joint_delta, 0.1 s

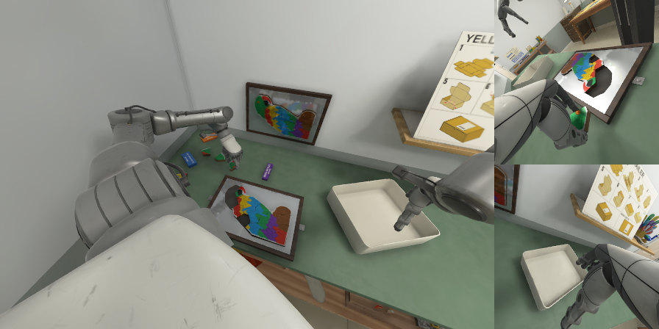R joints 79 41 -64 113 -127 93 -97, 561 -23 305, 0 0 -100, 100 0 0, 104, tips 9 -10 133, 25 112 135, 7 113 135, -11 113 131. L joints 6 76 -20 86 115 -73 -93, 435 566 75, 1 0 -100, -7 100 0, 25, tips 14 -20 134, 17 -76 136, 7 -48 69, -11 -45 62. Torso joints 820. Base. Head 50 47. Camera 107 64 718, 44 52 -73, 77 -64 0

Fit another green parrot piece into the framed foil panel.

R499500499500499499500500 L544485454526468398386485t500492499i500507498m500500500r500500500 T501 B500500500
